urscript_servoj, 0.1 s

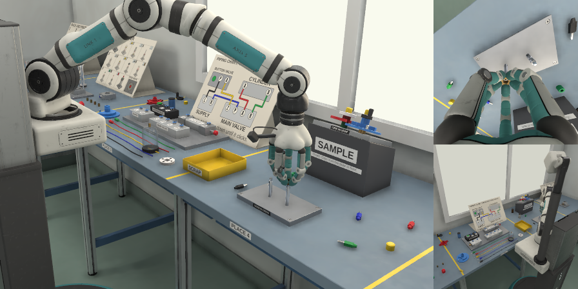R joints 54 51 67 -1 62 -64, 458 -547 92, 0 -1 -100, 98 17 0, 14, tips 0 -14 147, 13 -4 146, 9 12 148, -10 13 146, -15 -4 147. Torso joints 639. Base. Camera -377 -1332 590, 57 75 -34, 80 -60 1
servoj([0.9384, 0.8835, 1.1760, -0.0088, 1.0736, -1.1093])
rq_move(232)
set_thumb([0.000, -0.014, 0.147])
set_index([0.013, -0.004, 0.146])
set_middle([0.009, 0.012, 0.148])
set_ring([-0.010, 0.013, 0.146])
set_little([-0.015, -0.004, 0.147])
set_torso([0.639])
set_base([0.000, 0.000, 0.0000])

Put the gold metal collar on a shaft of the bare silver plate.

servoj([0.9363, 0.8906, 1.1775, -0.0113, 1.0647, -1.1058])
rq_move(255)
set_thumb([0.000, -0.003, 0.142])
set_index([0.001, -0.001, 0.138])
set_middle([-0.001, -0.001, 0.138])
set_ring([-0.002, 0.002, 0.138])
set_little([0.000, 0.001, 0.138])
set_base([0.000, 0.000, -0.0001])
